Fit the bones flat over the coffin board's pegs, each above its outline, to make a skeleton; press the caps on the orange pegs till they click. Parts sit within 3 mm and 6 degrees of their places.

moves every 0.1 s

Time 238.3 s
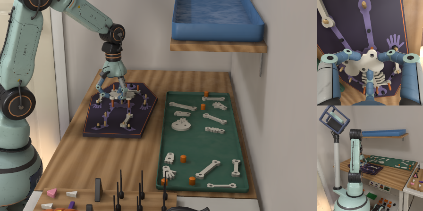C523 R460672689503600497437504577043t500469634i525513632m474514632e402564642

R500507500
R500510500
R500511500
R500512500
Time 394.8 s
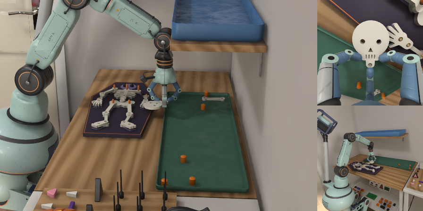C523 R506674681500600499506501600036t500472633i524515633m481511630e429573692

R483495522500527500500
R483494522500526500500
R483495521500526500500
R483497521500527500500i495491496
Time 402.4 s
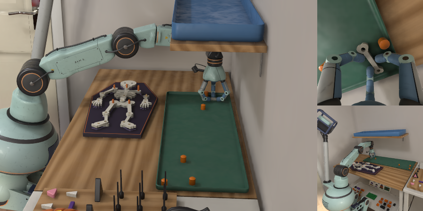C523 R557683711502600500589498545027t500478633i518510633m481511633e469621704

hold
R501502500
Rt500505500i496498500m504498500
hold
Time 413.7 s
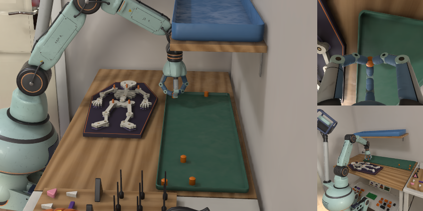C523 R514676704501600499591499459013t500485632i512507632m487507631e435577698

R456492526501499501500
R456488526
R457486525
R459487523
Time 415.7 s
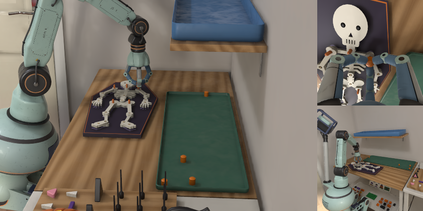C523 R480673724501600501592500461013t500485632i512507632m487507631e410565698

hold
R500500500
hold
Rt500507496i491494493m509494494
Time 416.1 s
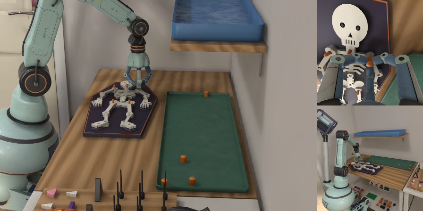C523 R480673724501600501592500461013t500485632i512507632m487507631e410565698

R500502500t500511493i486491488m514491489
R500505500t500512492i485490487m516490488
R501507500
R501507500
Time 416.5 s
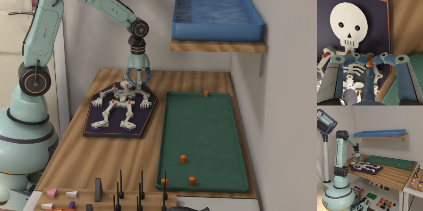C523 R480675723501600501592499461013t500486631i512507631m487507631e411565698

R500509500
R500511500
R500511501i484491488m517492488
R500511501
hold
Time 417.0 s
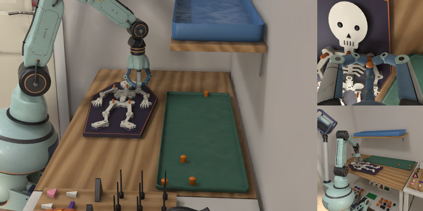C523 R480675723502600501592499461013t500485631i512507630m487506630e411565698

hold
R500506500
R500501500
R500498501
R500496501
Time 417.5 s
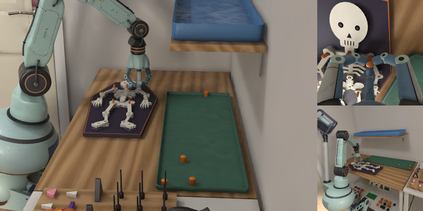C523 R480675724501600501592500461012t500486631i512507631m487507631e411565698

R501496500
R501497500m517491486
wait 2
Rt500508494i488493490m513493490
R500497500t500506496i491495493m510495493
R500496500t500504498i494496495m507496495
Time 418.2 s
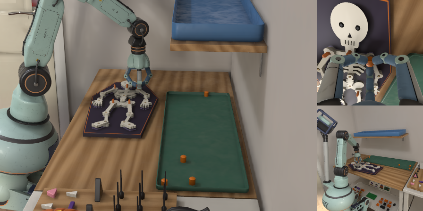C523 R480674724501600501592500461013t500486632i512507632m487507632e411565698

R500495500t500503498i495497496m506497496
R499494500t500502498i497498497m504498497
R499494500i497498498m503498498
Rt500502499i498499499m503499498
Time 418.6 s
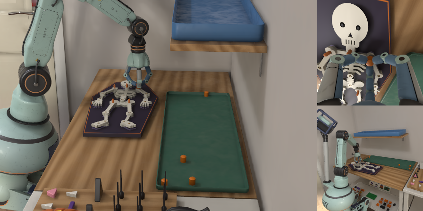C523 R480673723501600501592499461014t500484633i513507632m487507632e410565698

R500497500t500501499i498499499m502499498
Ri499499499
hold
Ri500500499m501500500
Rt500498500i501501500m499501500
Rt500496501i504502501m496503501
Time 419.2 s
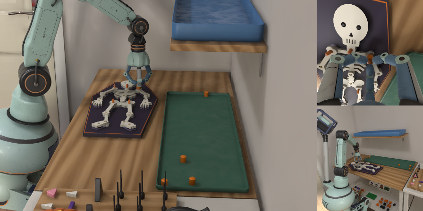C523 R480672724501600501592500461014t500484632i513507632m487507632e410565698

Rt500494501i505503501m495503501
hold
Ri503502500m497502500
hold
hold
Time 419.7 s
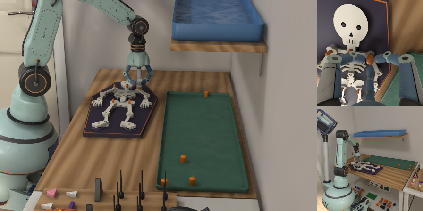C523 R480672724501600501592500461026t500479633i518510632m482510632e410565698

hold
R500496500
R501492500
R507490500
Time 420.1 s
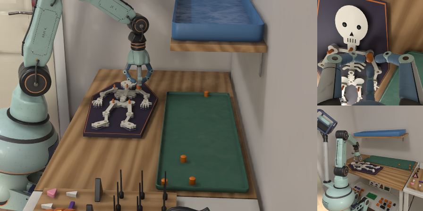C523 R481670724501600501592499461026t500479633i518510632m482511632e409565697

R514492500
R528497499
R539502498
R545508499
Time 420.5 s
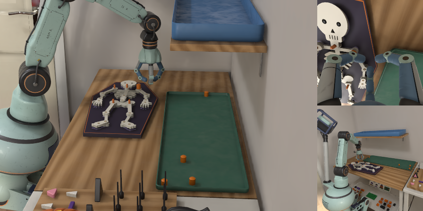C523 R494669723500600501592500461026t500479633i518510632m482511632e417568700

R547512499499501500500
R548512498
R548509498
R549505498500501499500
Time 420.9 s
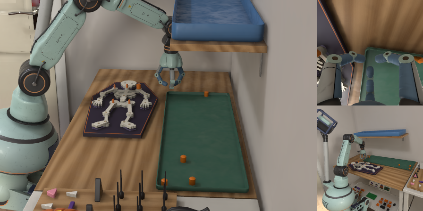C523 R515674723500600500591500460026t500479633i518510632m482511632e435578704

R550502499
R550501499
R549500498500501499500
R547500498
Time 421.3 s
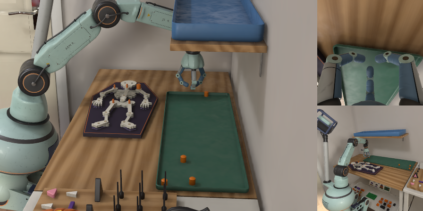C523 R537674722500600500591500458026t500479633i518510632m482511632e452593706

R543500499
R533500499
R522500499500501500500
R511500500
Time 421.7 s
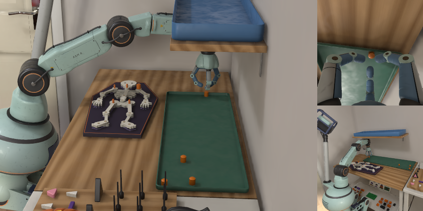C523 R550674722499600500591501458026t500479633i518510632m482511632e464611708

R504500500
R500499500
hold
R500501500
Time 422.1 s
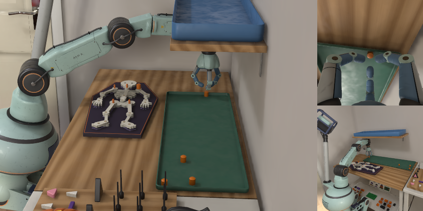C523 R550674722500600500591500458026t500479633i518510632m482511632e465613708

R500505501
R500510502499499499500
R500512502
R500512501
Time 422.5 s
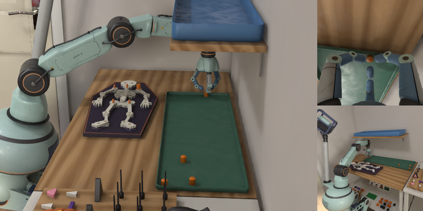C523 R550678722500600499591499458026t500479633i518510632m482511632e465612709

R500509500
R500505500
R500503500
hold
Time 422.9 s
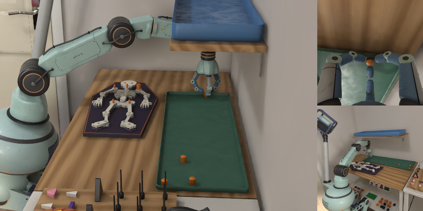C523 R550680722501600499591499458026t500479633i518510632m482511632e465612709

hold
Rt500506500i496498500m504498500
hold
Rt500505500i496498500m504498500
Rt500504500i496498500m504498500
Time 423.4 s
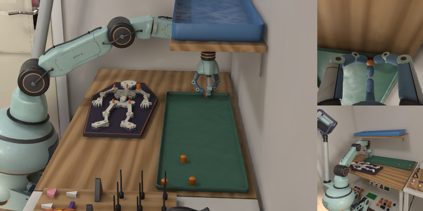C523 R550680722501600499591499458017t500485633i515509632m485509632e465612709

Rt500504500i496498500m504497500
Rt500499500i500499500m500499500
Rt500501498i497498497m503498497
Rt500504496i493496495m507496495
Rt500507496i491495494m509495494
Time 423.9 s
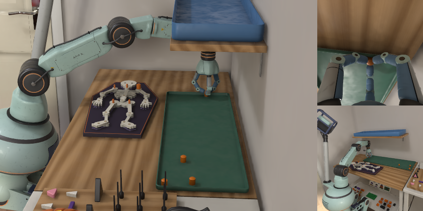C523 R550680722500600499591499458014t500486632i513507632m487507632e465612709

Ri492496495m508496495
Rt500505497
hold
hold
R500496500
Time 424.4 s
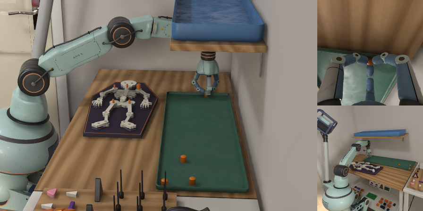C523 R550680722500600499591499458012t500487632i513507632m487507632e465612709

R499491500
R496487500t500503498i495498497m505497497
R490485501t500501499i497499498m503498498
R475489502
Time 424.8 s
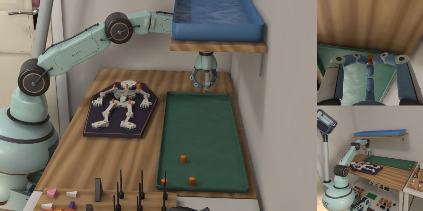C523 R547675723501600499591499458013t500486632i512507632m487507632e462608708

R460496502
R452499502t500502498i497498498
R449499503t500503498m504498497
R448498504500499501500t500504498i496497498m505498497
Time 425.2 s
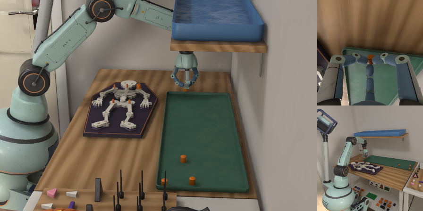C523 R526674724501600500591499459013t500486632i512507631m487507632e447587706

R448496503i495497497m506497496
R448492503t500505497i494496496
R450488503m507496495
R450485503500499501500i493496495
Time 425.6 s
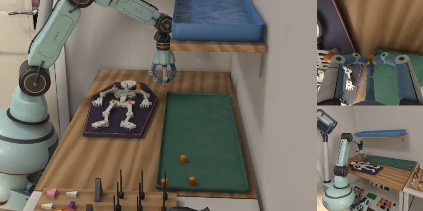C523 R503670725501600499591499459012t500486632i513507632m488507632e429573703

R450485504
R449488503t500506496
R449491503499500501500i493496496
R452496503
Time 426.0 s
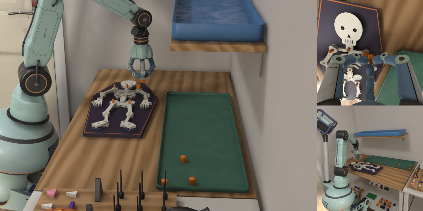C523 R481665726502600499592498460012t500486632i513507632m488507632e410565698

R455500503
R466505502500499501500
R479507502
R489505501
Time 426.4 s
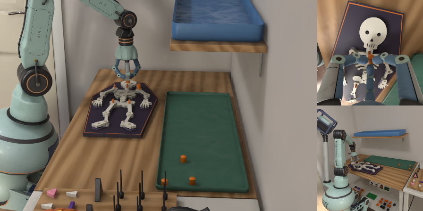C523 R468667727501600499592498461012t500486632i513507632m488507632e400562694

hold
hold
hold
R501500501500500502500
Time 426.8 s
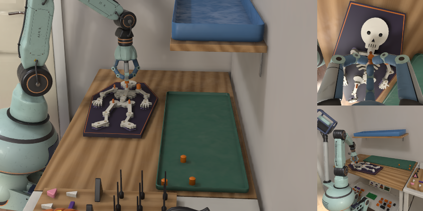C523 R467667727501600499592499461012t500486632i513507632m488507632e399562693

R501500501500501503500
R501502501
R500503500500500501500
R500505500
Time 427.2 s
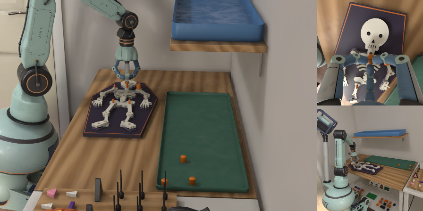C523 R468668727498600499592501460012t500486632i513507632m488507632e401562694

R500507500
R500507500
R500507500m506495495
hold
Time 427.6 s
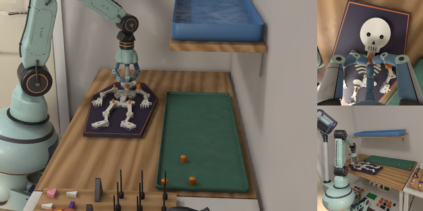C523 R467671727498600499592502460012t500486632i512507632m488507632e403563695

hold
hold
Rt500503498i497498498m503497498
Rt500500499i499500500m501500500
Rt500498500i502501500m498501500
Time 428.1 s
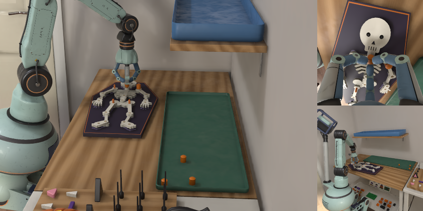C523 R467671727498600499592501460013t500486632i513507632m487507632e403563695

Rt500495500i504502500m496502500
R500501500t500493500i506504500m494503500
hold
Rt500497501m497502501
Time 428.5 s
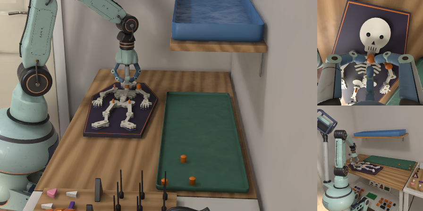C523 R468672727498600499592501460025t500479632i518510632m482510632e403563695

Ri501501501
R500501500
R501503501501500499500
R501505501
R501505501501500499500
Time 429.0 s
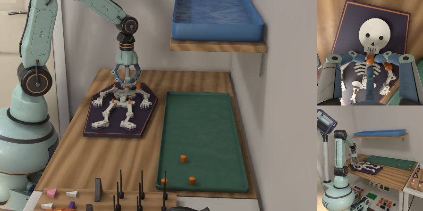C523 R468673727499600500592501460027t500478633i519511633m481511633e403563695

R501504501
R500502500
hold
Rt500506500i495497500m504498500
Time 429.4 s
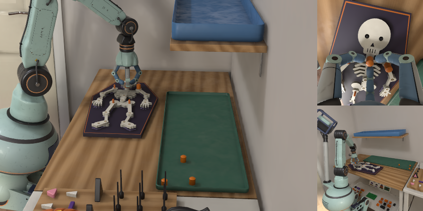C523 R468674728499600500592501460027t500479633i518511633m481511633e404563695

hold
Rm504497500
Rt500504500i495497500m504497500
Rt500502500i495497500m504497500
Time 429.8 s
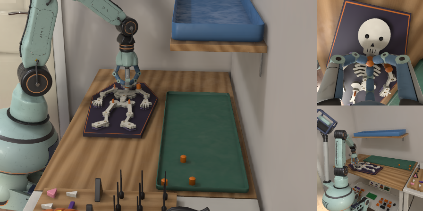C523 R468674728499600500592501460015t500485633i513508633m486508633e404563695

Rt500499500i498499500m500500499
Rt500505496i494496495m507496495
Rt500510492i488493489m513493489
Ri488493489
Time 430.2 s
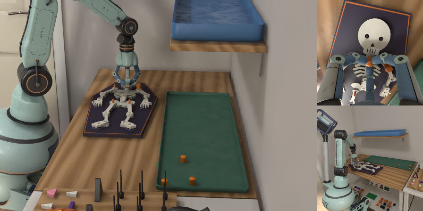C523 R468674728499600500592501460013t500486632i511506632m487507632e404563695

Rt500509494i488494491m512493491
Rt500508495m512493492
hold
Ri489494492
hold
R500502500
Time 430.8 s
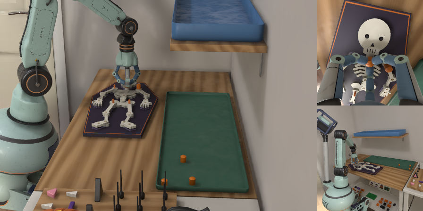C523 R468674728499600500592501460012t500486632i511506632m487507632e404563695

R500504500
R500506500
R500508500t500509494i488493491m513492491
R500510500t500510494i486493490m514491490
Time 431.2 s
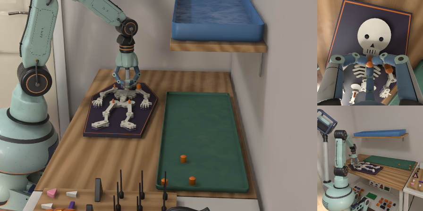C523 R468675728500600500592500460013t500485631i512506631m487507631e404563696

R500512500t500512493i484491488m516491488
R500512500m517491488
R500512500
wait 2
R500506500
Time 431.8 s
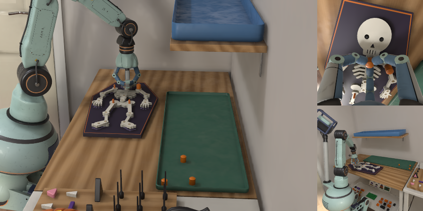C523 R468675727500600500592500460013t500485630i512506630m487507630e405563696

R500502500
R500499500
R500496500
hold
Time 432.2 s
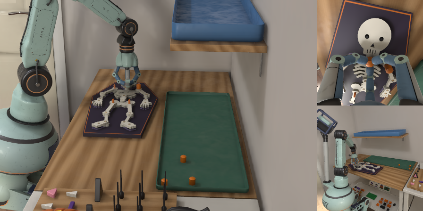C523 R468675727499600500592501460012t500486632i511506632m487507632e404563696

Rt500511493i485492488m515491488
Rt500508494i488493491m512493491
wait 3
R500498500
R500497500
hold
hold
Rt500507496i490494493m511494492
Rt500505497i492496495m508495494
R500496500t500503498i494497496m506496496
R500495500t500503498i496498497m505497497
